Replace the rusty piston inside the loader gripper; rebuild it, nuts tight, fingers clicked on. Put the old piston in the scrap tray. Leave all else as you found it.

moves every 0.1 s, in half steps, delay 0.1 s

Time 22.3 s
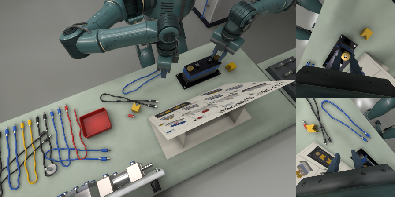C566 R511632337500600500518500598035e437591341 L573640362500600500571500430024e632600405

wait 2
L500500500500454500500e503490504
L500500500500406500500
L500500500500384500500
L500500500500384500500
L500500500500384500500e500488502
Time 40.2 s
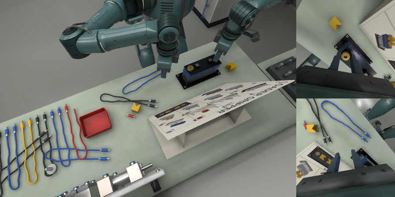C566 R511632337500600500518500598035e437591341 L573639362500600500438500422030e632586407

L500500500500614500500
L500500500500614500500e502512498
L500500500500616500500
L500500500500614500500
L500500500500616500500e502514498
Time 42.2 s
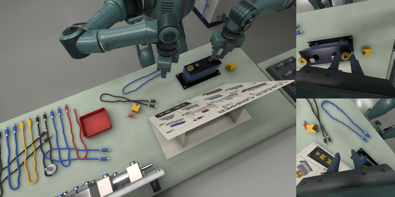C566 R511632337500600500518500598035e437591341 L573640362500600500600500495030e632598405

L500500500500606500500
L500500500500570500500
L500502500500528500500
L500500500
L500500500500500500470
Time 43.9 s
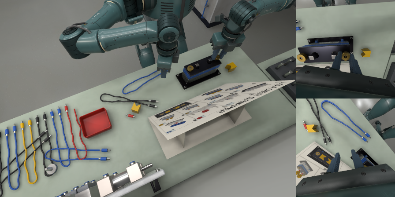C566 R511632337500600500518500598035e437591341 L573640362500600500597500524024e632598405

L500500500500388500500
L500500500500386500500
L500500500500384500500e501484504
L502500500500386500500
L502500500500386500500
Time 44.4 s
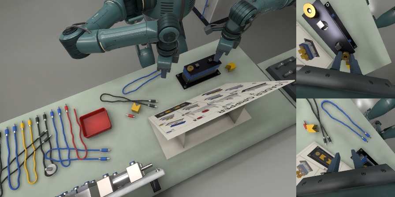C566 R511632337500600500518500598035e437591341 L573639362500600500530500595024e632595406

L502500500500386500500
L500500500500386500500
L500500500500386500500e498484502
L500500500500386500500
L502500500500386500500
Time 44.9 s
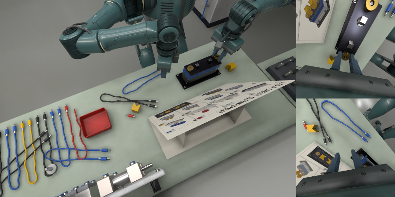C566 R511632337500600500518500598035e437592341 L573639362500600500428500569024e632592406

L502500500500386500500
L500500500500388500500e498484502
L500500500500388500500
L500500500500386500500
L500500500500386500500e499484504
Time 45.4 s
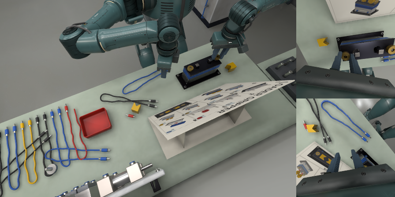C566 R511632337500600500518500598035e437591341 L573639362500600500403500475024e632588407

L500500500500386500500
L500500500500388500500
L502500500500386500500e499482504
L500500500500394500500
L500498500500432500500
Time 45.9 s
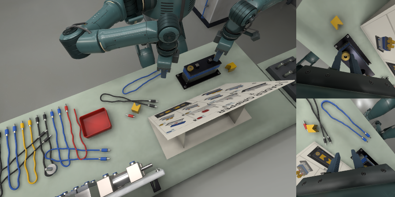C566 R511632337500600500518500598035e437591341 L573639362500600500461500408024e632585408

L500496500500472500500
hold
hold
hold
L500492500
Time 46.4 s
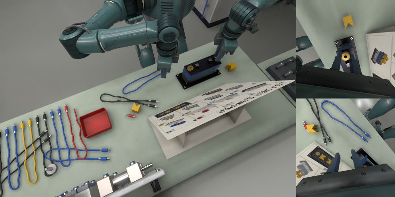C566 R511632337500600500518500598035e437591341 L573639362500600500491500400024e631583408

R504500501 L502484500500502500500
R520502508 L515474493500510500500
R542506516 L532472485500522500500
R569508524 L546488478500532500500
R586510529 L554508474500538500500
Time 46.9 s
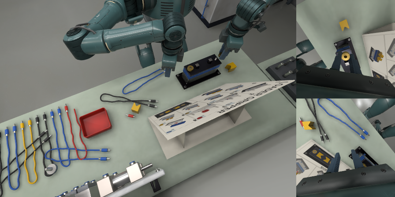C566 R517633339499600500518500598035e441591340 L577634360500600500480500402024e632582409

R593512534e588488479 L555520472500538500500
R589512532e587488486 L557522472500540500500
R576510529502500498500e576490492 L557522472500540500500
R557506521e558496496 L557520472498540500500
R531504512 L555522472498540498500
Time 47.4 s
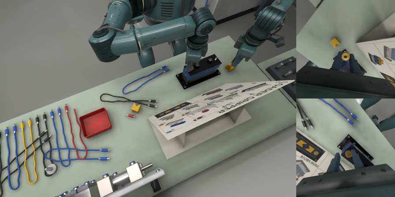C566 R538635347500600500518500598035e463588335 L592639353500600500448500415024e636588412

L555522472500540498500
L553522472500540500500e505512503
L555520472500540500500e502506502
R500500500 L557522472500540500500
L555522472500538500500
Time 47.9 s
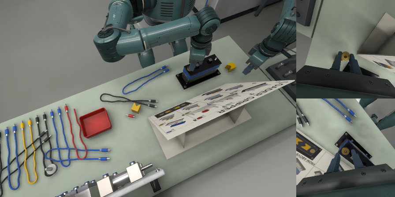C566 R541636348500600500518500598035e467588335 L606644346500600500421500439024e638592413

L550520475500534498500
L541516479498530498500
L522510489
L507504496500506500500
L500498500
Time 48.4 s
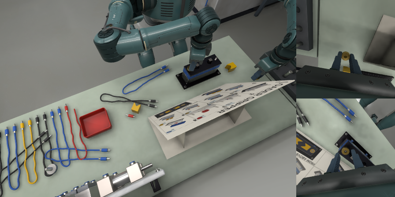C566 R541636348500600500518500598035e467588335 L616649341500600500409500459024e638595412

hold
hold
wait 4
R500518500 L500524500
R500534500 L500550500
R500534500 L500568500
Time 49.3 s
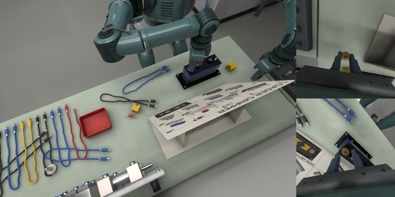C566 R541639348500600500518500598035e467590335 L616653341500600500409500459024e638598412

R502518500 L500562500
L500546500
L500528500
hold
hold
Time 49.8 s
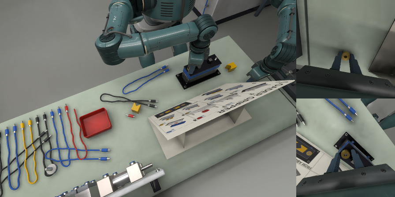C566 R541641348500600500518500598035e467591334 L616663341500600500409500459024e638602412

hold
R500500500500500500465
hold
hold
R500500500
hold
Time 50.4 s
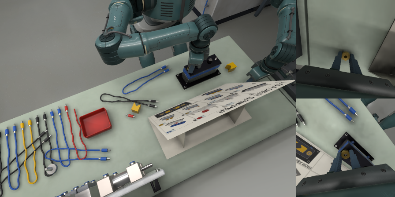C566 R541641348500600500518500598025e467591334 L616663341500600500409500459024e638602412

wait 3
L500506500500500500514
L500506500500500500511
hold
L498498500
R500500500500478500500 L498488500
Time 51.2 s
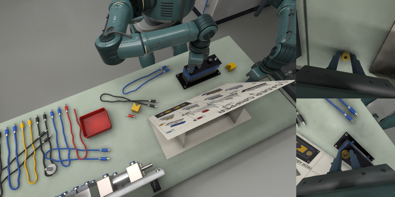C566 R541641348500600500518500598025e467591334 L616664341500600500409500459035e638603412

R500500500500438500500 L500472500e500482502
R500500500498408500500 L502456500e501476504
R500500500498396500500 L502442500e498470500
R500500500498396500500 L497436505500506500536
R500500498498396500500 L495434513500518500500
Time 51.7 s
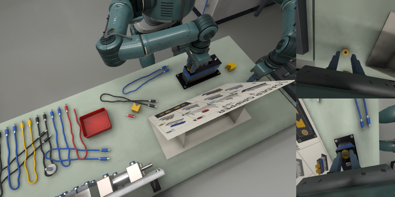C566 R541641348500600501446499584025e467594334 L616652341500600500408500460035e638597413

R500500498498396500500 L490448522500526500500
R500500498498394498500 L489466527500532500500
R500500498498396498500e502506500 L488480529502536500500
R500500498498396498500 L488488529502538500500
R500500498498396498500 L488488529500538500500
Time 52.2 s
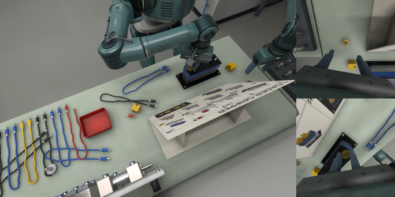C566 R541641348500600501401499516025e468596334 L614644347500600500401500485071e640594416

R500500498498396498500 L488488529500538500500
R500500498498396498500 L488486531500536500500
R500500498498396498500e500504500 L486488532502536500500
R500500498498396498500 L488488529502536500500e508490519
R500500498500396498500 L488488529500538502500
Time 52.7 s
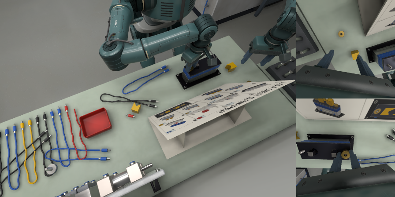C566 R541641348500600500428500430025e468598333 L610640355500600500402501519071e643593421

R500500498500396500500 L488488529500538502500
R500500498498396500500 L486488532500536500500
R500500498498420500500 L486488530500536500500
R500500498498458500500 L488488529500536500500
L488488529502536500500
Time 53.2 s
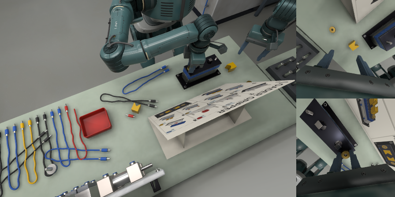C566 R541641348500600501502501400025e468600333 L607637363500600499414500550071e645592426

L488486529502536500500
L488486529500538500500
L488488531500538500500
L488488531500538500500e506494519
L486488530502536500500e503488514
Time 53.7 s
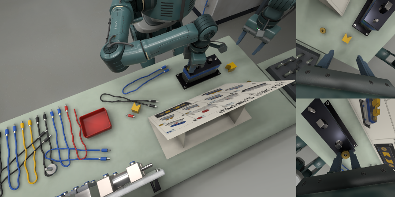C566 R541641348500600501504501400025e468600333 L604634371500600499435500576071e646592430

L488488529502536500500
L487488527500534500500
R500500498498500500514 L490492522500528502500
R500500498498500500505
hold
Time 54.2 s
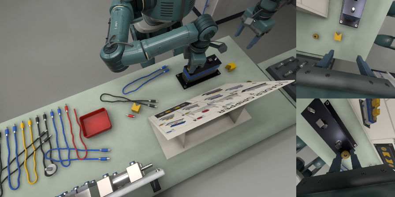C566 R541641348500600500504500400032e468600333 L601631377500600500459500591071e647590434

L500500500
R500500502500524500500
R500500502502570500500
R500500500502604500500e496488501
R500500500500616500500
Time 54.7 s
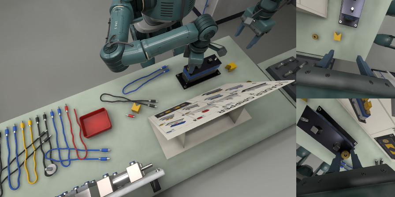C566 R541641348500600500463500407030e468599333 L601631377500600500459500591071e647590434

R500500500500618500500
R500500502502618500500
R500500500502616500500
R500500500502616500500
R500500500500616500500e500486502
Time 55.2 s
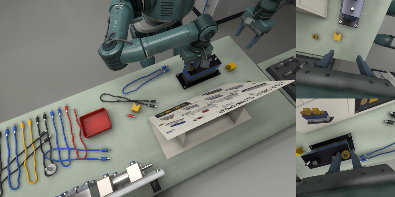C566 R541641348500600500403500475030e468597334 L601631377500600500459500591071e647590434

R500500500500618500500
R502500500502618500500
R500500500502616500500
R500500500500616500500
R500500502500618500500e496482503
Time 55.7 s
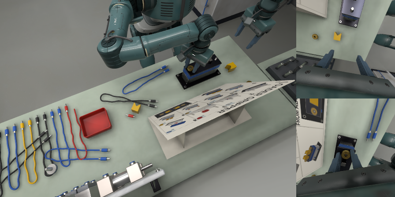C566 R541641348500600500430500571030e467595334 L601631377500600500459500591071e647590434

R500500500502616500500
R500498500502616500500
R500500500500618500500
R500500500500618500500
R500500500500616500500
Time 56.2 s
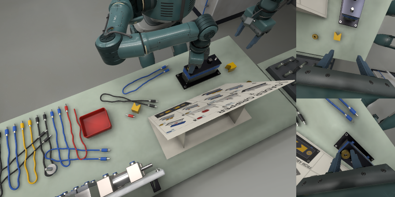C566 R541641348500600500527500596030e467591334 L601631377500600500459500591071e647591434

R500500500502616500500
R500500500502616500500e501482504
R500500500500618500500
R500500500500618500500
R500500500502618500500
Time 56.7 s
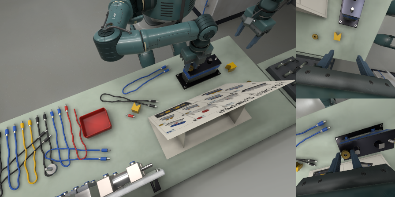C566 R541641348500600500597500525030e466587335 L601631377500600500459500591071e647590434

R500500500502616500500
R500500500500616500500
R500500502500616500500
R500500500502616502500e501478506
R500500500502592500500
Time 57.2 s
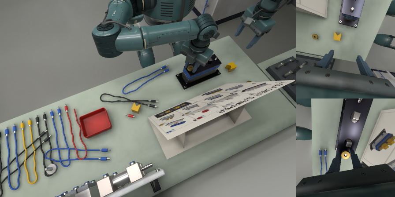C566 R541641348500600500570500428030e466584336 L601631377500600500459500591071e647591434

R500500500500546500500
hold
hold
R500500500500500500470
hold
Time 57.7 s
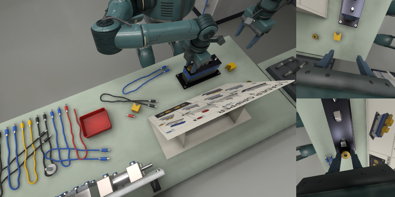C566 R541641348500600500545500411030e466582337 L601631377500600500459500591071e647591434

hold
hold
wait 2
R500500500500454500500
R500500500500406500500
R500500500500384500500
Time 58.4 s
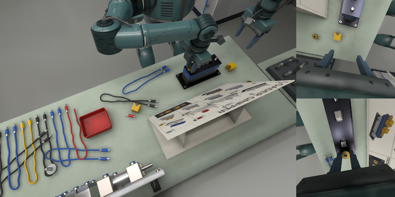C566 R541641348500600500554500416024e466582337 L601631377500600500459500591071e647591434

R500500500500384500500
R500500500498384500500
R500500500498384500500
R500500500498384500500e502510498
R500500500500384500500
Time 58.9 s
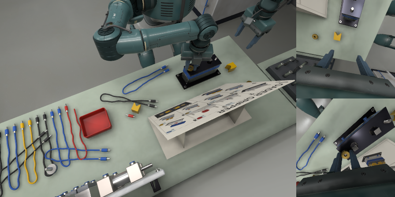C566 R541641348500600500600500504024e467587335 L601631377500600500459500591071e647591434

R500500500500384500500
R500500500498384500500
R500500500498382500500
R500500500498382500500e500508498
R500500500498384500500
